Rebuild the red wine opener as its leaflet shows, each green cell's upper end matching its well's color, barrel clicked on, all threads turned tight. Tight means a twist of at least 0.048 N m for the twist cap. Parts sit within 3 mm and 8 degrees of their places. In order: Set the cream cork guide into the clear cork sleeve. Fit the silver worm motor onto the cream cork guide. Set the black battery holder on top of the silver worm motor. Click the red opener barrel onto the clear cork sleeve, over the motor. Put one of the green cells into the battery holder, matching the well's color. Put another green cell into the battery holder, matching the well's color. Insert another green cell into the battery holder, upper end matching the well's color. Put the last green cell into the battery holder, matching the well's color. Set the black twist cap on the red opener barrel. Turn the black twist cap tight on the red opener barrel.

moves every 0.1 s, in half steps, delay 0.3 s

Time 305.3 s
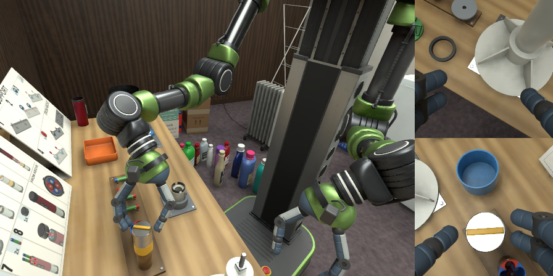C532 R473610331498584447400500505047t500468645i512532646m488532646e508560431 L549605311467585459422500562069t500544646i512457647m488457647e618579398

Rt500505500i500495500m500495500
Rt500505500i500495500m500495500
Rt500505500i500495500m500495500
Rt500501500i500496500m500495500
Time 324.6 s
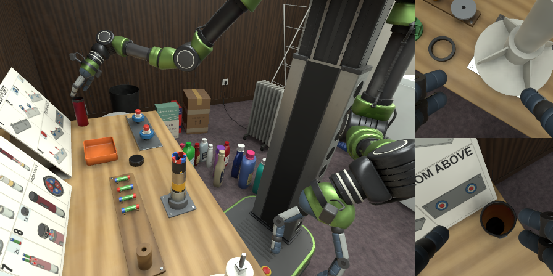C532 R368604490445583501502500600066t500458646i512541647m488541647e485559489 L549605311467585459422500563069t500544646i512457647m488457647e618579398

hold
hold
hold
hold
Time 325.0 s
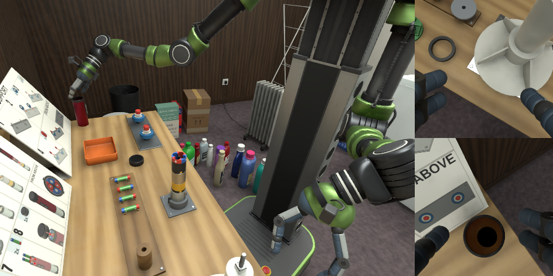C532 R365607493445583503505500600066t500458646i512541647m488541647e481555491 L549605311467585459422500562069t500544646i512457647m488457647e618579398

hold
R505496497
hold
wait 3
R502504499t500501500i500499500m500499500
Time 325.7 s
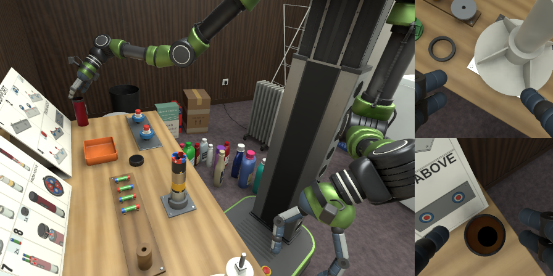C532 R365607493445583503505500600066t500458646i512541647m488541647e481556491 L549605311467585459422500562069t500544646i512457647m488457647e618579398

R502510499t500505500i500496500m500496500
R504524498t500503500i500497500m500497500
R504534498499500503500t500504500i500497500m500497500
R504538498t500510498i500492499m500492499
R504536500t500503500i500498500m500498500
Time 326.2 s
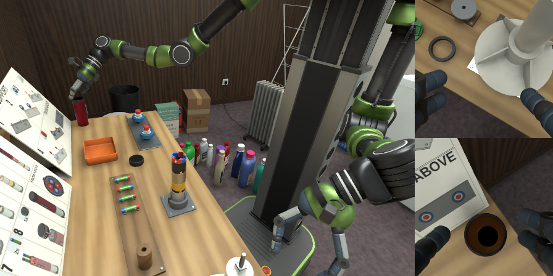C532 R365608493445583503505500600062t500460646i512539647m488539647e481556491 L549605311467585459422500562069t500544646i512457647m488457647e618579398

R503524501t500499500
R503514501
hold
hold
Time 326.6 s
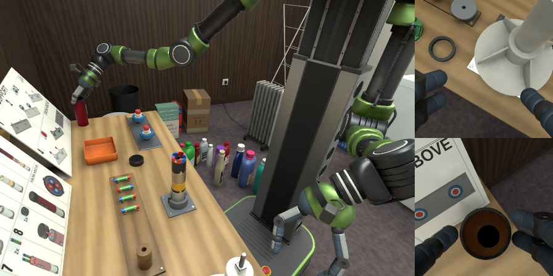C532 R365615493444583503505501600051t500466645i512534646m488534647e481556491 L549605311467585459422500562069t500544646i512457647m488457647e618579398

hold
R504498498t500505500i500495500m500495500
hold
Rt500505500i500495500m500495500
R503498501t500505500i500495500m500495500
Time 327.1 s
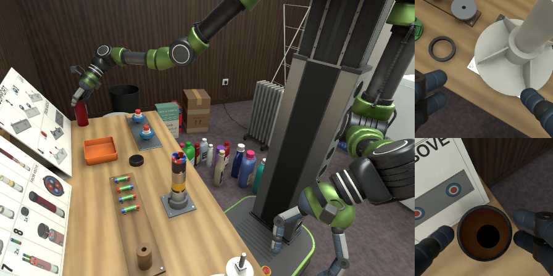C532 R365617493444583503505501600055t500463646i512536647m488535647e481555491 L549605311467585459422500562069t500544646i512457647m488457647e618579398

Rt500505500i500495500m500494500
Rt500505500i500495500
Rt500501500i500499500m500499500
Rt500507498i500496499m500495498
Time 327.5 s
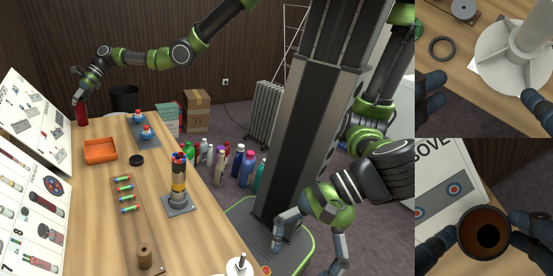C532 R365617493444583503505501600045t500468646i512530647m488531647e481555491 L549605311467585459422500562069t500544646i512457647m488457647e618579398

Rt500513496i500492498m500490497
Rt500517495i500488497m500487497
R504490498t500515496m500487497
R505476497500498500500i500487497m500486497
R512452492
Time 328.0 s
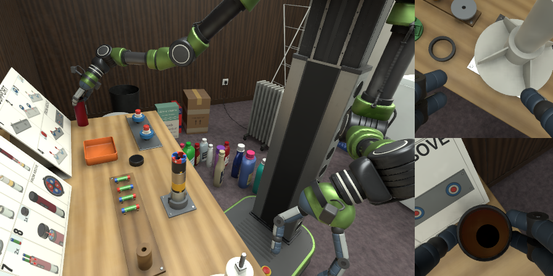C532 R365617493444583503505501600040t500471645i512528647m488529647e481555491 L549605311467585459422500562069t500544646i512457647m488457647e618579398

R524422481500496500500
R542404463
R560396447501496502500
R577406431500496500500
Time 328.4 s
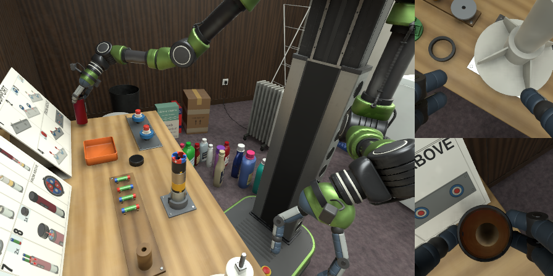C532 R366612492444583502505500600040t500472645i512528647m488529647e482556491 L548605311467585459422500562069t500544646i512457647m488457647e618579398

R587416424500494500500
R592428417500494500500
R596436415500494500500
R597442413500494500500
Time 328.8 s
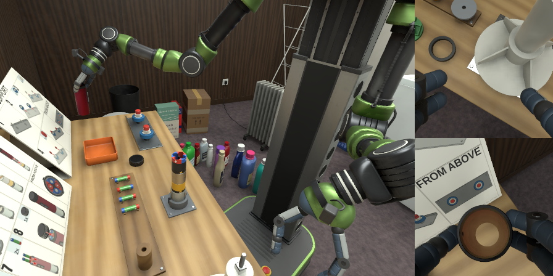C532 R376596483444583501502500600040t500472645i512528647m488529647e491563487 L549605311467585459422500562069t500544646i512457647m488457647e618579398

R600446411
R600450409500494500500
R601454408
R601456408499494498500
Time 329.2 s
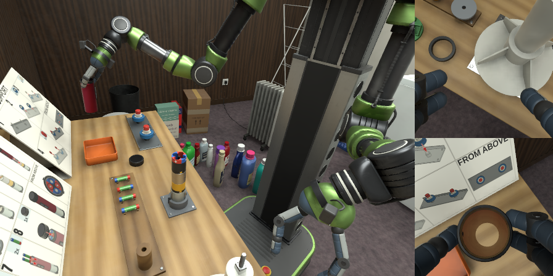C532 R392585468443582499499500600040t500472645i512528647m488529647e502570481 L549605311467585459422500562069t500544646i512457647m488457647e618579398

R603460407499494498500
R603462407499494498500
R603464407500494500500
R603466407498494501500
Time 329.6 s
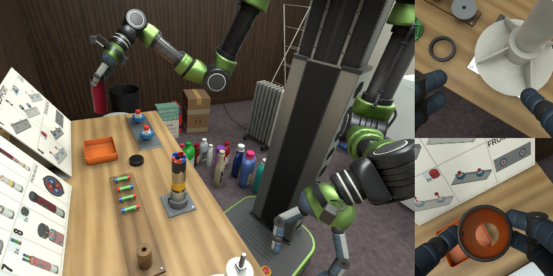C532 R409577452444583498496500600040t500472645i512528647m488529647e513575476 L549605311467585459422500562069t500544646i512457647m488457647e618579398

R604468409498494501500
R604470409499494498500
R603470407
R603472407500494500500
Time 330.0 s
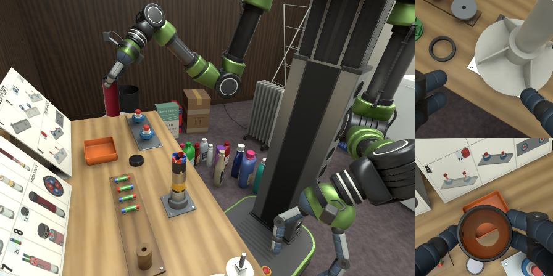C532 R427571436444582496493500600040t500472645i512528647m488529647e523577473 L549605311467585459422500562069t500544646i512457647m488457647e618579398

R605476406
R605478406500494500500
R605478406499494498500
R603480407499494498500
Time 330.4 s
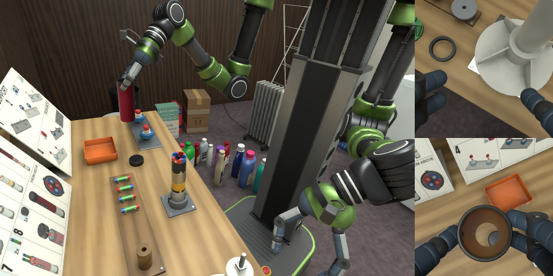C532 R444567420444583495490500599040t500472645i512528647m488529647e529578471 L549605311467585459422500562069t500544646i512457647m488457647e618579398

R605482406497494499500
R605488406498494501500
R605492406498494501500
R600500411500494500500
